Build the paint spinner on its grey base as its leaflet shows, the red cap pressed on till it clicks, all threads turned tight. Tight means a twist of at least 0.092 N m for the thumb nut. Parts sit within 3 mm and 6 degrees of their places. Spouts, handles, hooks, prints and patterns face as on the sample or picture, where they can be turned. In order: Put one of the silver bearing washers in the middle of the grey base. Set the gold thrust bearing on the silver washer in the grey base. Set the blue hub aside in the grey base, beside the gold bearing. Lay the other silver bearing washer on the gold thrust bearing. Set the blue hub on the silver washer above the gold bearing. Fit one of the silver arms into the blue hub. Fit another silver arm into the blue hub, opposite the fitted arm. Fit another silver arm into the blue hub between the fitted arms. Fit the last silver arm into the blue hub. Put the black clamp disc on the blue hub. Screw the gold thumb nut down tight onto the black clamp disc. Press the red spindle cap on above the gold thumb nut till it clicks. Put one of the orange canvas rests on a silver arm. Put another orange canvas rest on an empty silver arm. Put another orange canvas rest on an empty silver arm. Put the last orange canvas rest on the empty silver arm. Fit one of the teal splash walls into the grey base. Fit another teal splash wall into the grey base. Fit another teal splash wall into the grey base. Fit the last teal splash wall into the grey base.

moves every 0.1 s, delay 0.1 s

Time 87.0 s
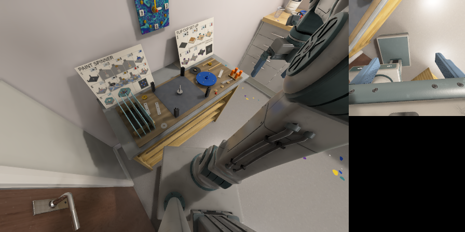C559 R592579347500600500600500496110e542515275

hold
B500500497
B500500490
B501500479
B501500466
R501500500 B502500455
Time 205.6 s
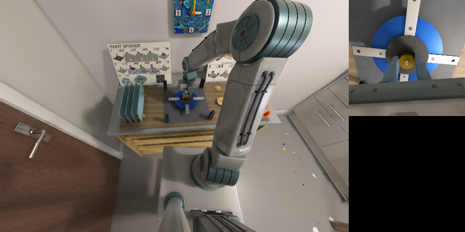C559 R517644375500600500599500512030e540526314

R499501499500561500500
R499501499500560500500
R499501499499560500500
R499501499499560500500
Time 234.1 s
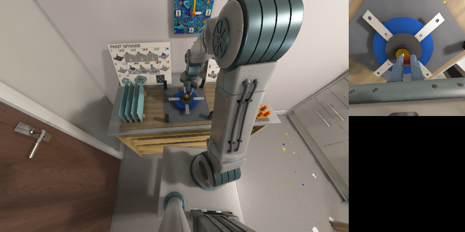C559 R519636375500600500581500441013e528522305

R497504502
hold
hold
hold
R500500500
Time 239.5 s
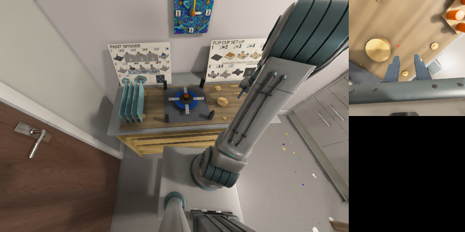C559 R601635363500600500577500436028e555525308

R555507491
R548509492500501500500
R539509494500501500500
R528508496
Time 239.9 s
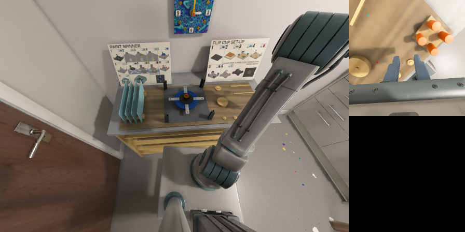C559 R623638359500600500576500435028e566531313

R518506498
R509503499
hold
hold
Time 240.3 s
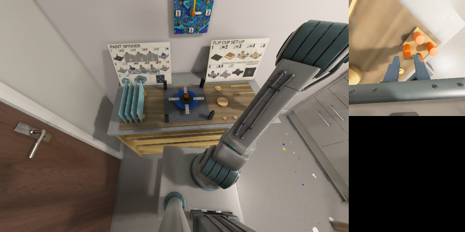C559 R632641358500600500575500434028e571534315

hold
R499509500500500500509
R500518500
R500527500
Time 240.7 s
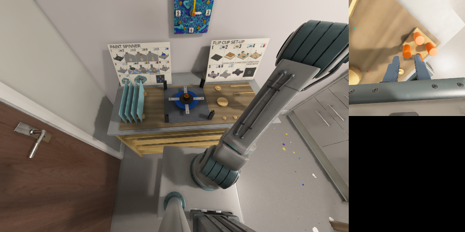C559 R632641358500600500575500434037e571535315

R500529500
R499525500501501499500
R500518500
R500508500
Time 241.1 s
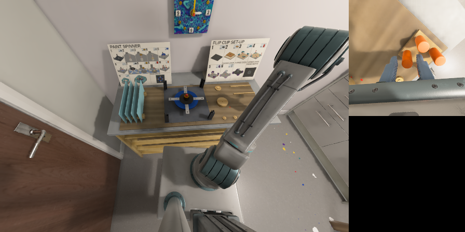C559 R631652358500600500575500434037e574539319

hold
R500500500
hold
hold
R500500500500500500473
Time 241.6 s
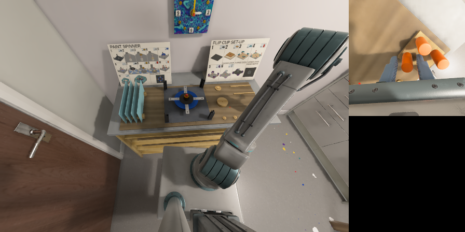C559 R632654358501600501575500434037e575539319

hold
hold
hold
R500495500
R500487500
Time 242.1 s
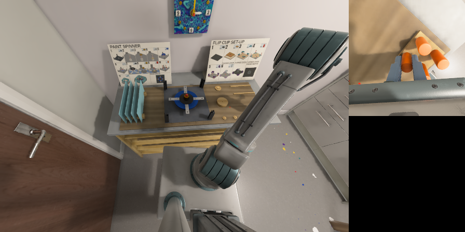C559 R632654358501600501575500434019e575539319

R495477501
R485471502
R471469503
R459469504
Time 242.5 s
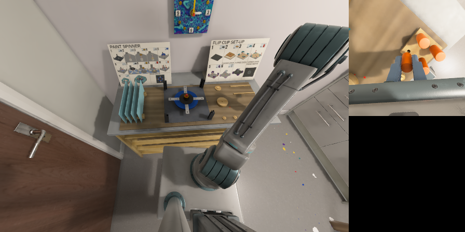C559 R629647359501600501575500434019e571535316

R450474506
R445481507
R442488507
R442491507
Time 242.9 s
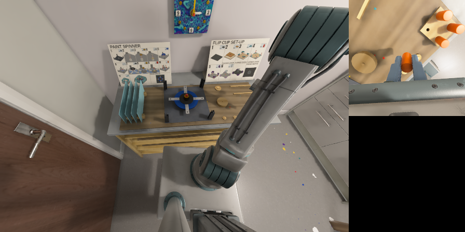C559 R611636361501600501575500434019e559527310

R442493507
R442494507
R441495507
R441495507
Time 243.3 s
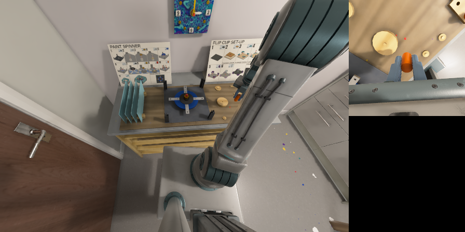C559 R588633364501600501575500434019e548522304

R442495507
R442495507
R442495506
R441495507
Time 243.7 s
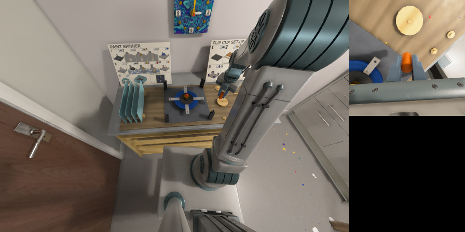C559 R564631366501600501575500434019e541520299

R441494507
R442494507
R442495507
R442496507
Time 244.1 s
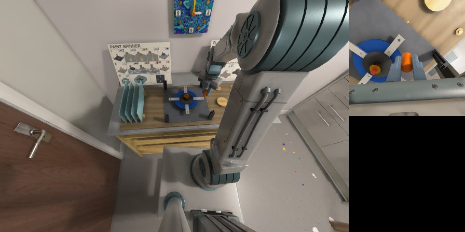C559 R541629369501600501575500434019e535519297

R441499507
R442503507
R443509507
R445514507
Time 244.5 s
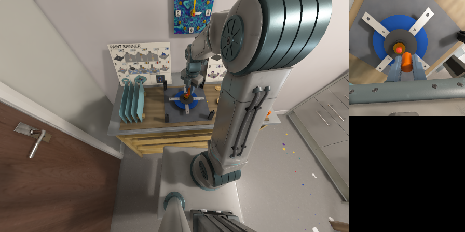C559 R517629372501600501575500434019e528520299

R450517506
R459518505
R469515504
R479511502
